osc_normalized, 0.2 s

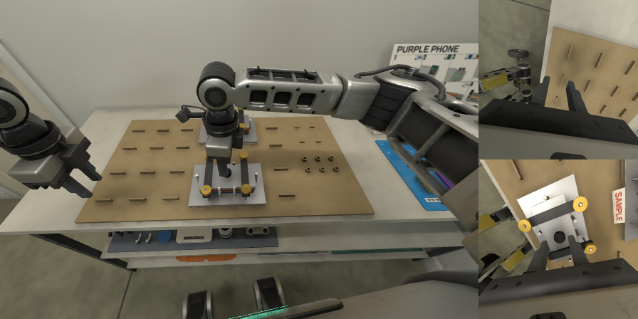R 403 -25 115, 0 0 -100, 97 -26 0, 39. L 383 278 133, 1 0 -100, 99 -14 1, 33. Base. Head -10 50. Camera 116 -13 474, 63 -11 -77, -17 -99 0

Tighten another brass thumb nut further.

[0.084, -0.100, 0.001, 0.002, 0.001, 0.670, 0.29, 0.000, 0.000, 0.000, 0.000, 0.000, 0.000, 0.39, 0.000, 0.000, 0.000, 0.000, 0.000]
